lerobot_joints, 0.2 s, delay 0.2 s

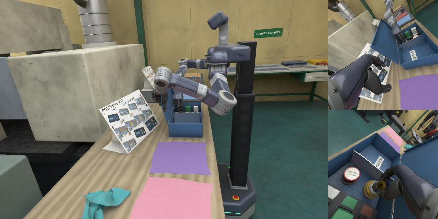R joints 35 85 -107 113 89 -40 -18, 328 13 104, 0 1 -100, -4 100 1, 22, tips 16 27 125, 24 64 125, 7 63 125, -10 43 56, -22 42 51. L joints 86 76 -59 79 117 -105 -67, 381 412 267, 6 -17 -98, -34 92 -18, 55, tips 15 -12 124, 24 -82 125, 6 -82 125, -10 -40 66, -21 -40 60. Torso joints 595. Base. Camera 193 1343 603, 18 -92 -35, -98 -17 -8
{"right_j1.pos": 34.6, "right_j2.pos": 85.1, "right_j3.pos": -106.6, "right_j4.pos": 113.1, "right_j5.pos": 89.3, "right_j6.pos": -40.2, "right_j7.pos": -17.5, "right_grip.pos": 23, "right_thumb_x.pos": 16.0, "right_thumb_y.pos": 26.9, "right_thumb_z.pos": 124.6, "right_index_x.pos": 23.6, "right_index_y.pos": 63.9, "right_index_z.pos": 125.4, "right_middle_x.pos": 7.0, "right_middle_y.pos": 63.5, "right_middle_z.pos": 125.0, "right_ring_x.pos": -9.8, "right_ring_y.pos": 43.0, "right_ring_z.pos": 55.7, "right_little_x.pos": -21.7, "right_little_y.pos": 41.9, "right_little_z.pos": 50.8, "left_j1.pos": 86.3, "left_j2.pos": 75.5, "left_j3.pos": -58.6, "left_j4.pos": 79.4, "left_j5.pos": 116.9, "left_j6.pos": -104.9, "left_j7.pos": -67.4, "left_grip.pos": 57, "left_thumb_x.pos": 14.8, "left_thumb_y.pos": -11.9, "left_thumb_z.pos": 124.4, "left_index_x.pos": 23.7, "left_index_y.pos": -81.7, "left_index_z.pos": 124.9, "left_middle_x.pos": 6.0, "left_middle_y.pos": -81.6, "left_middle_z.pos": 124.9, "left_ring_x.pos": -10.3, "left_ring_y.pos": -40.2, "left_ring_z.pos": 66.3, "left_little_x.pos": -21.2, "left_little_y.pos": -39.5, "left_little_z.pos": 59.9, "t1.pos": 594.8, "forward.pos": 0.0, "left.pos": 0.0, "turn_left.pos": 0.0}

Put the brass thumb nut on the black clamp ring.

{"right_j1.pos": 34.5, "right_j2.pos": 84.7, "right_j3.pos": -106.9, "right_j4.pos": 112.9, "right_j5.pos": 89.0, "right_j6.pos": -40.0, "right_j7.pos": -17.7, "right_grip.pos": 7, "right_thumb_x.pos": 18.0, "right_thumb_y.pos": 41.9, "right_thumb_z.pos": 120.6, "right_index_x.pos": 22.4, "right_index_y.pos": 56.2, "right_index_z.pos": 123.4, "right_middle_x.pos": 6.3, "right_middle_y.pos": 57.8, "right_middle_z.pos": 123.2, "right_ring_x.pos": -9.9, "right_ring_y.pos": 43.2, "right_ring_z.pos": 55.3, "right_little_x.pos": -21.3, "right_little_y.pos": 41.5, "right_little_z.pos": 51.7, "left_j1.pos": 86.3, "left_j2.pos": 75.5, "left_j3.pos": -58.6, "left_j4.pos": 79.4, "left_j5.pos": 116.9, "left_j6.pos": -104.9, "left_j7.pos": -67.4, "left_grip.pos": 57, "left_thumb_x.pos": 14.8, "left_thumb_y.pos": -11.3, "left_thumb_z.pos": 124.5, "left_index_x.pos": 23.7, "left_index_y.pos": -81.9, "left_index_z.pos": 125.0, "left_middle_x.pos": 6.0, "left_middle_y.pos": -81.1, "left_middle_z.pos": 125.2, "left_ring_x.pos": -10.4, "left_ring_y.pos": -40.3, "left_ring_z.pos": 66.4, "left_little_x.pos": -20.8, "left_little_y.pos": -39.5, "left_little_z.pos": 59.9, "t1.pos": 594.8, "forward.pos": 0.1, "left.pos": 0.0, "turn_left.pos": 0.0}
